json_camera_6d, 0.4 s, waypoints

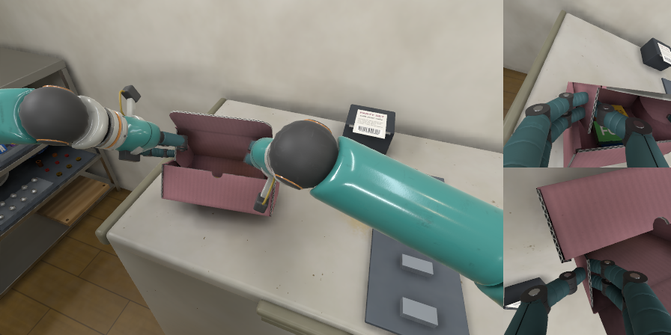R 32 -11 535, -9 1 100, -93 -37 -8, 0, tips 0 -9 144, 12 6 145, -12 7 145. L -149 -41 569, 41 10 90, 91 -6 -41, 0, tips 0 9 145, 12 -6 144, -12 -9 146. Base. Camera 1269, 0 -74 -68
{"right": {"position": [0.032, -0.011, 0.535], "rotation": [-0.364, 0.930, -0.046, -0.927, -0.367, -0.084], "gripper": 0.000, "thumb": [0.000, -0.009, 0.144], "index": [0.012, 0.006, 0.145], "middle": [-0.012, 0.007, 0.145]}, "left": {"position": [-0.149, -0.041, 0.569], "rotation": [-0.012, -0.993, 0.117, 0.910, -0.060, -0.410], "gripper": 0.000, "thumb": [0.000, 0.009, 0.145], "index": [0.012, -0.006, 0.144], "middle": [-0.012, -0.009, 0.146]}, "base": [0.000, 0.000, 0.000]}

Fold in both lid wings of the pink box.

{"right": {"position": [0.037, 0.000, 0.549], "rotation": [-0.241, 0.970, 0.005, -0.958, -0.238, -0.159], "gripper": 0.000, "thumb": [0.000, -0.002, 0.141], "index": [0.012, -0.004, 0.140], "middle": [-0.012, 0.005, 0.144]}, "left": {"position": [-0.151, -0.029, 0.584], "rotation": [0.101, -0.994, 0.028, 0.872, 0.075, -0.483], "gripper": 0.000, "thumb": [0.000, 0.001, 0.141], "index": [0.012, 0.000, 0.142], "middle": [-0.012, -0.003, 0.145]}, "base": [0.000, 0.000, 0.000]}
